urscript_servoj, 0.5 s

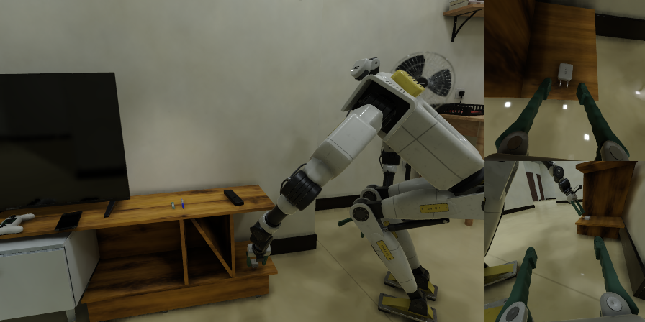R joints 51 37 -95 64 37 50 -152, 311 -137 223, 32 94 -12, 95 -32 8, 124. L joints 81 46 -83 66 -14 6 -134, 631 347 181, 38 -45 -81, -77 -64 0, 56. Torso joints 66. Camera -12 1405 988, 54 -81 -24, -83 -55 -3
servoj([0.8836, 0.6473, -1.6570, 1.1137, 0.6372, 0.8651, -2.6498]) # right
rq_move(0) # right
servoj([1.4071, 0.8099, -1.4504, 1.1574, -0.2524, 0.1089, -2.3400]) # left
rq_move(139) # left
set_torso([0.066])

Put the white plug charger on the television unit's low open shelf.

servoj([1.3249, 0.9919, -1.4365, 1.2860, -0.1854, 0.1777, -2.3552]) # left
